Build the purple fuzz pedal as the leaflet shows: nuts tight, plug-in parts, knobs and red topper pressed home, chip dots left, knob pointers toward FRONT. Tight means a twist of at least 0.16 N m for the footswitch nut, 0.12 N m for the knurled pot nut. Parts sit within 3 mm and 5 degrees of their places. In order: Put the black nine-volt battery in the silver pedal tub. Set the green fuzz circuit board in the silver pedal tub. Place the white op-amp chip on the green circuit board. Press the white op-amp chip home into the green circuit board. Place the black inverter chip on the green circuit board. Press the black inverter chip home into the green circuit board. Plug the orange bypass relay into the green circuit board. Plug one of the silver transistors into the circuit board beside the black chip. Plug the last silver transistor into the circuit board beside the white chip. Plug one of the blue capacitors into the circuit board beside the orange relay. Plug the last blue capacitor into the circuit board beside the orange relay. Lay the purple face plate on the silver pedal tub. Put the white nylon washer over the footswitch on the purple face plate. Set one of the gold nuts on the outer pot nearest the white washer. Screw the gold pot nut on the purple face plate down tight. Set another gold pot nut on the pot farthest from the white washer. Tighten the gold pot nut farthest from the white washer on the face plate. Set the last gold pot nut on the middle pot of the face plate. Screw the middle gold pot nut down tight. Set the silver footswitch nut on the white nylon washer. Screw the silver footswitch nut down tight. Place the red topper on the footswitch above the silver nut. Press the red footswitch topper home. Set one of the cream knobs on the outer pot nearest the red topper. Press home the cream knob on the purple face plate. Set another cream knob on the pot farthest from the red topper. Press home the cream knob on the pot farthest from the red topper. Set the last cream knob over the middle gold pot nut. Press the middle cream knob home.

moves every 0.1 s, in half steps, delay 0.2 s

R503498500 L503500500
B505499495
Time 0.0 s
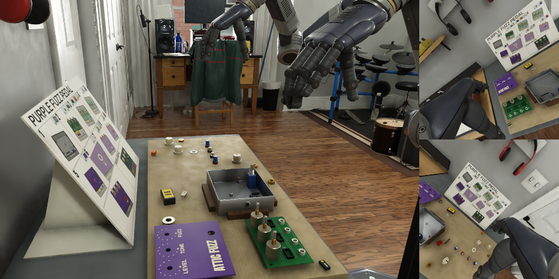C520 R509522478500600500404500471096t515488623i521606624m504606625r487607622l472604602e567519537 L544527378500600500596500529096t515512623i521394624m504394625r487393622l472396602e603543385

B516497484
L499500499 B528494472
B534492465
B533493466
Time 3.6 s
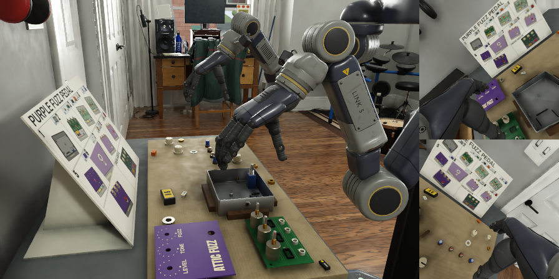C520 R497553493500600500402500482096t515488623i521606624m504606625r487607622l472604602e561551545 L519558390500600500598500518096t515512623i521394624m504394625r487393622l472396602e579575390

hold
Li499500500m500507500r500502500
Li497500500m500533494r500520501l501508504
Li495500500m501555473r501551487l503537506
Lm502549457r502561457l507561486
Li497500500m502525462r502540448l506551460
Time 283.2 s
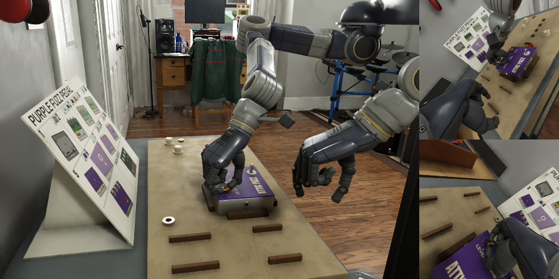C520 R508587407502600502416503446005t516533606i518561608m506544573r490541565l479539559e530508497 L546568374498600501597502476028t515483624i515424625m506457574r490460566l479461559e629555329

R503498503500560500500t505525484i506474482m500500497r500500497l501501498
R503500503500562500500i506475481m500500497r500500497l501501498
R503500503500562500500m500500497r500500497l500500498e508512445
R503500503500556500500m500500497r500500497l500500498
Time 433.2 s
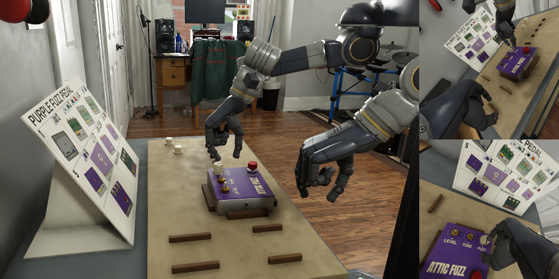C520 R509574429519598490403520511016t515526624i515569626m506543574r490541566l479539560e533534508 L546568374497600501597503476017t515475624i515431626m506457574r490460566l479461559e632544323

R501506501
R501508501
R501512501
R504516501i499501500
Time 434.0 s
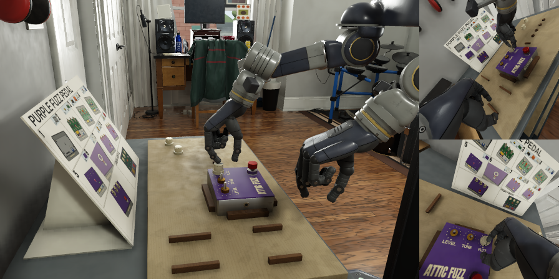C520 R508575429518598490402519511014t515526624i515565624m506543574r490541566l479539560e533536508 L546568374497600500597503476017t515475624i515431626m506457574r490460566l479461559e632544323

R510532499i499508502
Ri499510503
R513528499i498512504
R513518499503498492500i498513504
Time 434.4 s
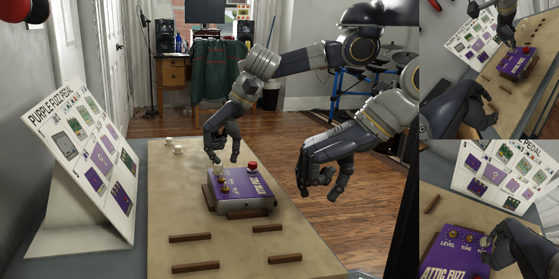C520 R508576429516598489402517512012t515526624i516562623m506543574r490541566l479539560e533536508 L547568374497600500597503475017t515475624i515431626m506457574r490460566l479461559e632544323

R513506499i498514504
R510496499i498514503
R507488501i499513502
R503484503i499511501
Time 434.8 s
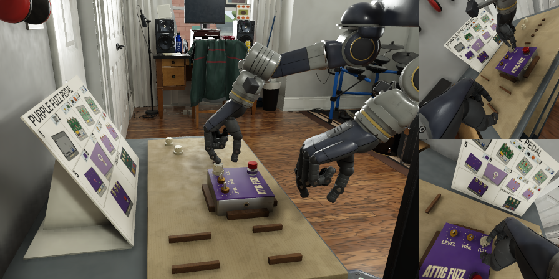C520 R509575429518598490402519511014t515526624i515565625m506543574r490541566l479539560e533536508 L546568374497600501597503476017t515475624i515431626m506457574r490460566l479461559e632544323

R501484501i500502500e497486500
R503488500i501493499
Ri501491498
hold
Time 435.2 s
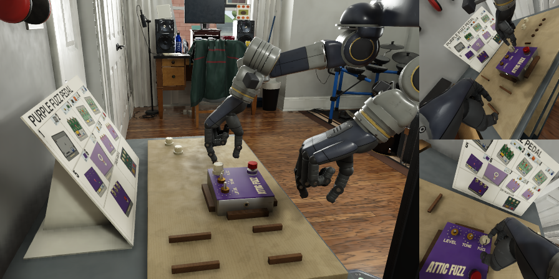C520 R509573429520598491403521511020t515526624i514578627m506543574r490541566l479539560e533534507 L546568374497600501597503476017t515475624i515431626m506457574r490460566l479461559e632544323

Ri500497499
R500498506500502500500t500497500i500501500
R493494521500510503500
R481490541501520504500
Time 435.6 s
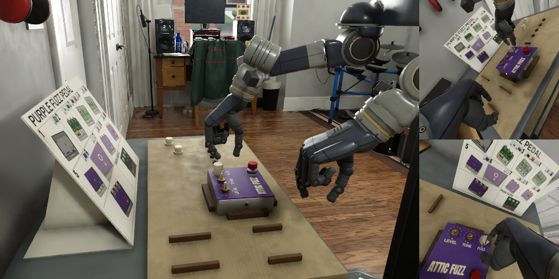C520 R509572429520598491403521511016t515526624i515569625m506543574r490541566l479539560e533534507 L546568374497600501597503476017t515475624i515431626m506457574r490460566l479461559e632544323

R465492565504534507500
R455496583506544509500e505490534
R451498590507548507500
R451498590508548509500
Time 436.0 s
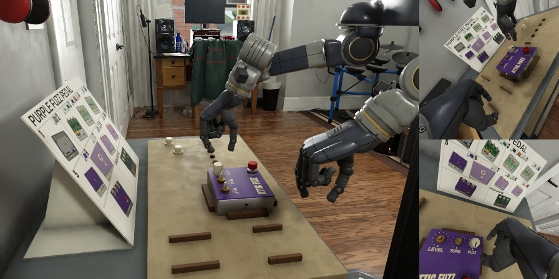C520 R504571437515598489405517526019t515523624i515570625m506543574r490541566l479539560e533533511 L546568374497600501597503476017t515475624i515431626m506457574r490460566l479461559e632544323

R451498590508548509500e505492523
R451500590510548507500e503472525
R449502588511548506500e500468517
R451506587510548504500e500484508
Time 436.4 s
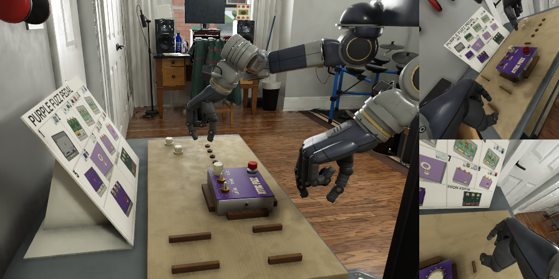C520 R493571456506599491420510560019t515523624i515570625m506543574r490541566l479539560e535532518 L546568374497600501597503476017t515475624i515431626m506457574r490460566l479461559e632544323

R452518586510548504500e499498499
R455530580511544503500e499506493
R464540563508534503500
R475548544504524501500
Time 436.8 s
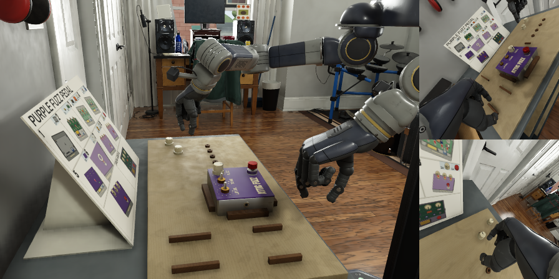C520 R481573476500600498447502585019t515523624i515570625m506543574r490541566l479539560e535528521 L546568374497600501597503476017t515475624i515431626m506457574r490460566l479461559e632544323

R488544522503512500500
R497532508503504500500
R500516503
hold
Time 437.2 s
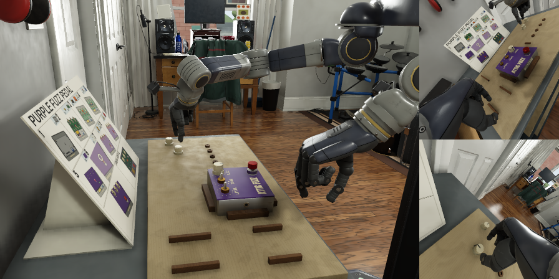C520 R475582486500600502465498594019t515523624i515570625m506543574r490541566l479539560e535532519 L546568374497600500597503476017t515475624i515431626m506457574r490460566l479461559e632544323

hold
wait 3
R501498499
hold
R503498500
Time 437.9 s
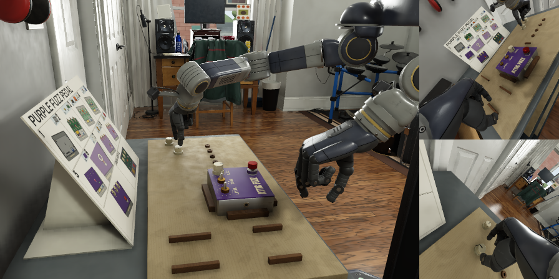C520 R474585486499600503465497594019t515523624i515570625m506543574r490541566l479539560e535533519 L546568374497600500597503476017t515475624i515431626m506457574r490460566l479461559e632544323

hold
hold
R501504501
R501510501499500501500
R501518501
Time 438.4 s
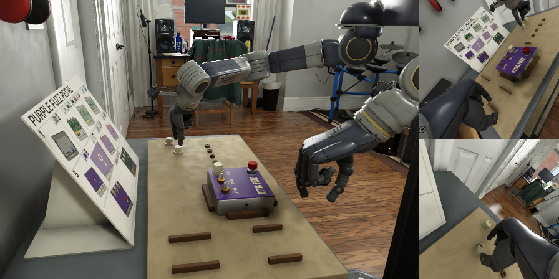C520 R474584486499600503465497594019t515523624i515570625m506543574r490541566l479539560e535533519 L546568374497600500597503476017t515475624i515431626m506457574r490460566l479461559e632544323

R501520501
R501518501
R501516501
R501510501
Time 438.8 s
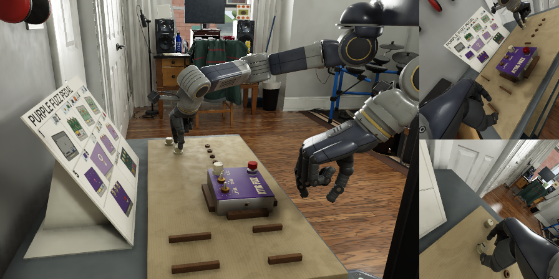C520 R474588486499600502465498594019t515523624i515570625m506543574r490541566l479539560e536535519 L546568374497600500597503476017t515475624i515431626m506457574r490460566l479461559e632544323

R503506500
hold
hold
hold
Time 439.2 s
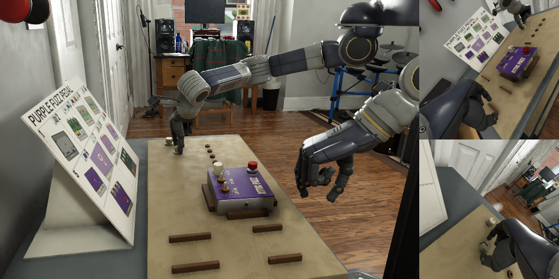C520 R474591486499600502465497594019t515523624i515570625m506543574r490541566l479539560e536536518 L546568374497600500597503476017t515475624i515431626m506457574r490460566l479461559e632544323

Rt500505500i500496500
hold
Ri500495500
Rt500504500i500495500
Ri500495500
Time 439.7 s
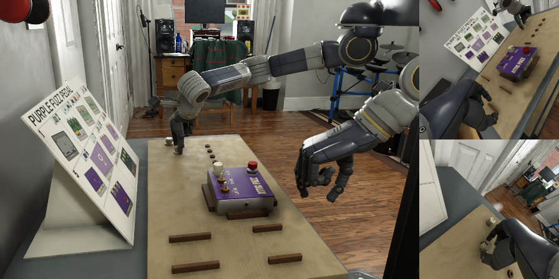C520 R474591486499600502465498594014t515527624i516567625m506543574r490541566l479539560e536536518 L546568374497600500597503476017t515475624i515431626m506457574r490460566l479461559e632544323

Rt500504500i500495500
Rt500501500i500498500
Rt501506498i501494498m500500498r500500499l500500499
Rt501511497i502489496m500500497r500500497l501500497
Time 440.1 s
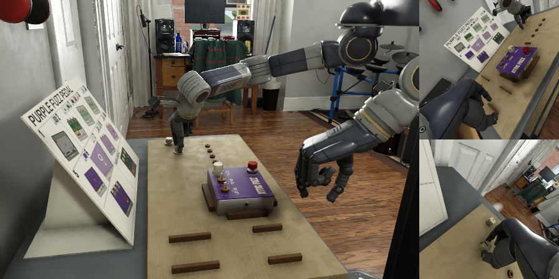C520 R474591486499600502465497594009t515529625i515563626m506543574r490541566l479539560e536536518 L546568374497600500597503476017t515475624i515431626m506457574r490460566l479461559e632544323

Rt501512496i502488496m500500497
Rt501513497m500500497r500500497l501501497
Rm500500497r500500497
R501496501t501512497m500500497l500500498e496490499
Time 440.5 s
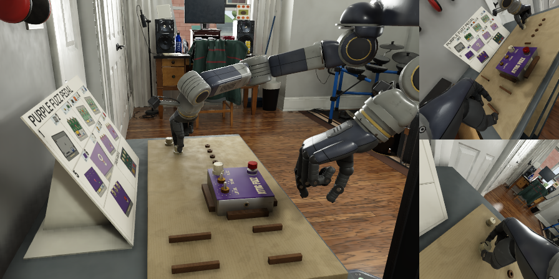C520 R474591486499600502465498594007t515530624i516562625m506543571r490541563l479539557e536536518 L546568374497600500597503476017t515475624i515431626m506457574r490460566l479461559e632544323

R501492501m500500497r500500497l500500498
R501484501
R501480501m500500497r500501497l500501498
R501476501
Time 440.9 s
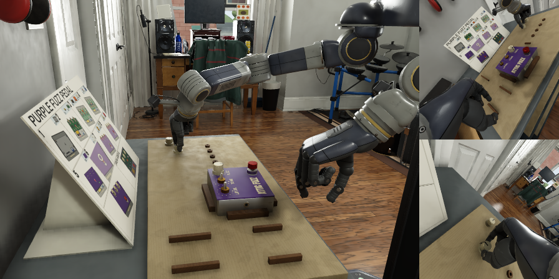C520 R474590486499600502465497594007t515530624i516562625m507543567r490541559l479540554e536535519 L546568374497600500597503476017t515475624i515431626m506457574r490460566l479461559e632544323

R503476500m500500497l500501498
R503482500m500501498r499501499
hold
R501498501
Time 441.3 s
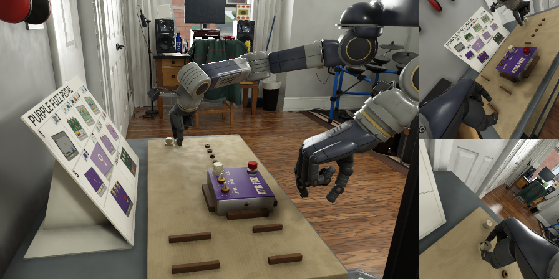C520 R474585486499600502465497594007t515530624i516562625m507544564r490542557l478541552e535533519 L546568374497600500597503476017t515475624i515431626m506457574r490460566l479461559e632544323

hold
hold
R504474496500496500500
R507448487500486500500
R516440468500462500500e500468517
